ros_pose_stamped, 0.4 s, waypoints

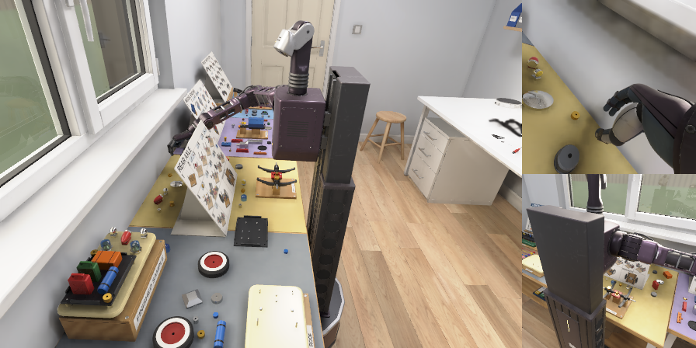R 553 -223 85, 27 26 -93, 85 39 35, 31, tips 12 17 104, 19 61 105, 5 61 105, -8 34 56, -18 33 50. Base. Camera 127 1030 734, 3 -86 -50, -100 -5 3
pose: {position: {x: 0.5534, y: -0.2230, z: 0.0854}, orientation: {x: 0.521, y: 0.832, z: 0.182, w: 0.046}}
gripper: {position: 0.0311}
thumb: {thumb_x: 0.0124, thumb_y: 0.0173, thumb_z: 0.1041}
index: {index_x: 0.0194, index_y: 0.0609, index_z: 0.1048}
middle: {middle_x: 0.0048, middle_y: 0.0611, middle_z: 0.1049}
ring: {ring_x: -0.0081, ring_y: 0.0337, ring_z: 0.0555}
little: {little_x: -0.0182, little_y: 0.0331, little_z: 0.0499}
base: {forward: 0.0000, left: 0.0000, turn_left: 0.000}

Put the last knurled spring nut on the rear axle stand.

pose: {position: {x: 0.5677, y: -0.1761, z: 0.0588}, orientation: {x: 0.585, y: 0.807, z: 0.075, w: -0.026}}
gripper: {position: 0.0312}
thumb: {thumb_x: 0.0125, thumb_y: 0.0171, thumb_z: 0.1041}
ring: {ring_x: -0.0082, ring_y: 0.0336, ring_z: 0.0555}
little: {little_x: -0.0179, little_y: 0.0332, little_z: 0.0494}
base: {forward: 0.0001, left: -0.0001, turn_left: 0.000}
